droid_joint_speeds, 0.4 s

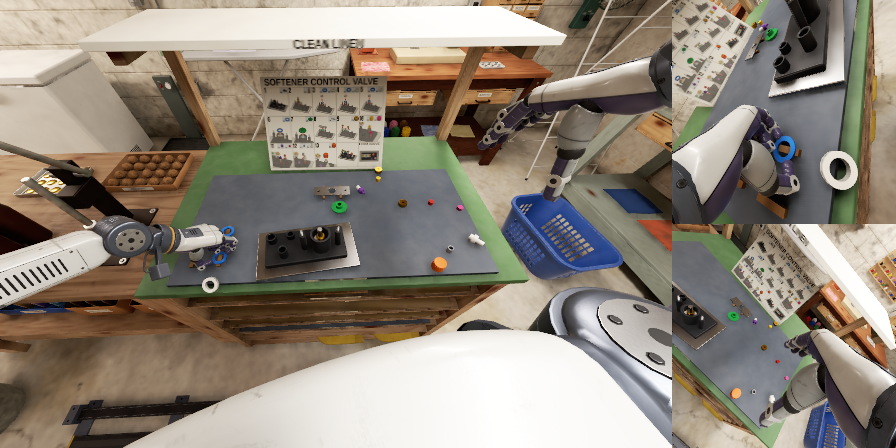R joints 72 111 -23 140 -69 86 -141, 290 -346 1195, 0 0 -100, 100 0 0, 96, tips 15 -12 123, 21 106 124, 4 106 125, -13 107 122, -28 104 102. L joints 84 58 -107 106 96 -34 -25, 500 185 852, 0 0 -100, -42 91 0, 21, tips 17 -21 106, 17 -70 108, 6 -44 74, -10 -40 66, -21 -39 60. Torso joints 692. Base. Head -18 53. Camera 121 -23 1395, 58 -19 -79, -31 -95 0

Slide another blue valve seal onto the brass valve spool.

[0.00, 0.00, 0.00, 0.00, 0.00, 0.00, 0.00, 0.00, 0.000, 0.000, 0.000, 0.000, 0.000, 0.000, 0.000, 0.000, 0.000, 0.000, 0.000, 0.000, 0.000, 0.000, 0.000, 0.06, 0.01, 0.03, 0.06, -0.01, -0.06, 0.07, 0.95, -0.001, -0.006, -0.002, -0.001, 0.004, -0.003, 0.000, 0.000, -0.011, 0.000, 0.000, -0.011, 0.002, 0.000, -0.010, 0.000, 0.000, 0.000, 0.000, 0.00, 0.00]
